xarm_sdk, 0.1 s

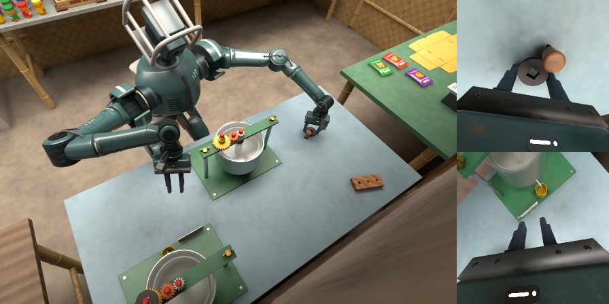R 426 -308 281, 36 -33 -87, -69 -73 -1, 29. L 556 469 12, 0 1 -100, -88 -48 0, 57. Base. Camera 775 -474 1061, -35 42 -84, 73 69 5
right.set_servo_cartesian([425.9, -308.3, 281.0, -179.6, -29.2, -43.6])
right.set_gripper_position(223)
left.set_servo_cartesian([555.7, 469.1, 12.1, 180.0, 0.3, -61.1])
left.set_gripper_position(442)
base.move(0.0, 0.0, 0.0)

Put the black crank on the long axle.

right.set_servo_cartesian([426.1, -308.2, 281.0, -179.6, -29.2, -43.6])
left.set_servo_cartesian([555.8, 469.3, 11.1, 180.0, 0.4, -60.9])
left.set_gripper_position(358)
base.move(0.1, 0.0, 0.0)
